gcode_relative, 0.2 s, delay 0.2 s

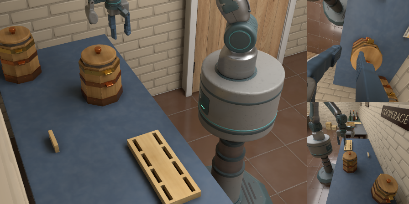R 505 -195 333, 0 0 -100, 96 27 0, 43. Base. Camera 594 1375 1247, -12 -77 -63, -99 16 -1

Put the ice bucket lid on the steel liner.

M2
